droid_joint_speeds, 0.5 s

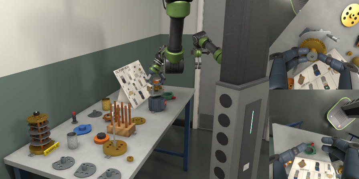R joints 9 -9 124 -19 -80 -152, 437 -316 250, 0 0 -100, -77 64 0, 34, tips 0 -26 129, 12 25 130, -12 25 131. L joints -35 15 83 -40 -107 -81, 493 15 171, 0 0 -100, 29 96 0, 19, tips 0 16 130, 12 -20 131, -12 -20 131. Torso joints 816. Base. Camera -717 1000 646, 79 -53 -30, -57 -82 -3

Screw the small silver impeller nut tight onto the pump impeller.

[0.00, 0.00, 0.00, 0.00, 0.00, 0.00, 0.73, 0.000, 0.000, 0.000, 0.000, 0.000, 0.000, 0.000, 0.000, 0.000, 0.00, 0.00, 0.00, 0.00, 0.00, 0.00, 1.00, 0.000, -0.039, -0.034, 0.000, 0.037, -0.021, 0.000, 0.040, -0.019, 0.000, 0.000, 0.000, 0.000]
